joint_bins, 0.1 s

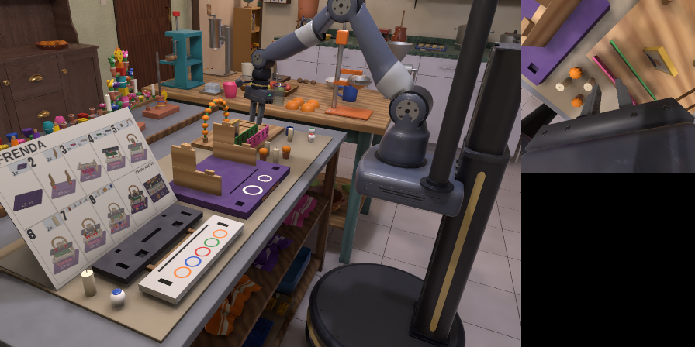R joints 4 46 73 7 58 -75, 592 -8 136, 5 11 -99, 92 -38 0, 29. Torso joints 502. Base. Camera -22 1249 595, 38 -82 -44, -90 -44 4

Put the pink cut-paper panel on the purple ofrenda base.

130 130 127 125 127 114 67 128 128 128 128
